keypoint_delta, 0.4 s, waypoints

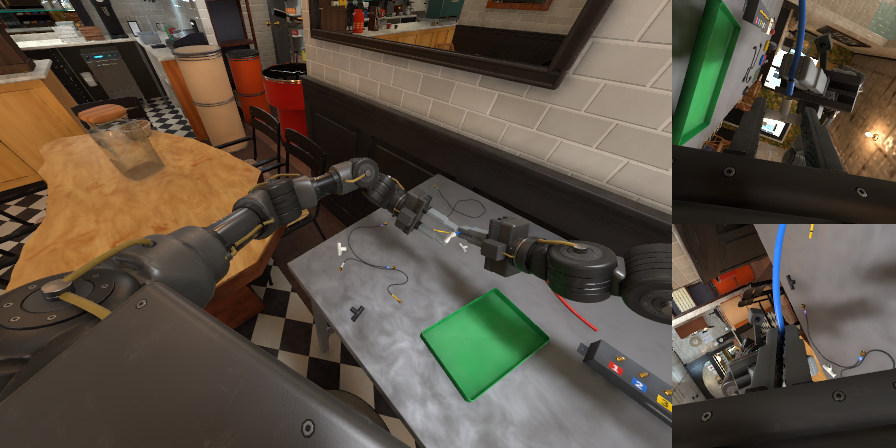R 311 406 357, -34 48 81, 8 87 -48, 5. L 264 403 352, 68 6 -73, 15 -99 7, 35. Base. Camera 555, 0 72 69, 100 0 0

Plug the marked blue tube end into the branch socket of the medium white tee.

R492499496503504498502496503 L500500500498510499501490501 B500500500
